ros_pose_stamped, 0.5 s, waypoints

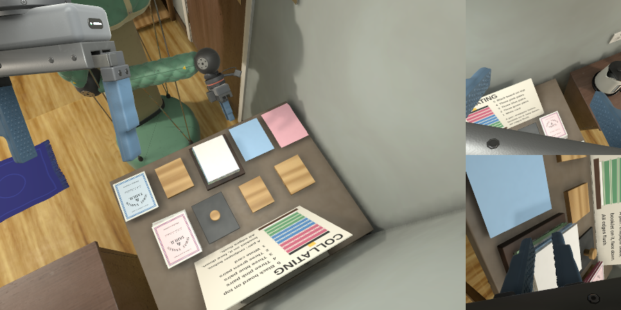R 541 149 917, 75 -14 -64, 63 -11 77, 20. L 760 -238 1591, 62 -38 -69, -67 -71 -21, 110. Base. Camera 946 -195 1859, -28 25 -93, 64 77 2
right_pose: {position: {x: 0.5410, y: 0.1489, z: 0.9173}, orientation: {x: 0.696, y: 0.580, z: 0.270, w: 0.325}}
right_gripper: {position: 0.0204}
left_pose: {position: {x: 0.7603, y: -0.2381, z: 1.5910}, orientation: {x: 0.838, y: -0.377, z: 0.392, w: 0.049}}
left_gripper: {position: 0.1100}
base: {forward: 0.0000, left: 0.0000, turn_left: 0.000}

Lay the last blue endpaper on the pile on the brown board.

right_pose: {position: {x: 0.5502, y: 0.2020, z: 0.8785}, orientation: {x: 0.699, y: 0.573, z: 0.271, w: 0.332}}
left_pose: {position: {x: 0.7597, y: -0.2386, z: 1.5912}, orientation: {x: 0.837, y: -0.377, z: 0.393, w: 0.049}}
base: {forward: 0.0000, left: 0.0002, turn_left: 0.000}
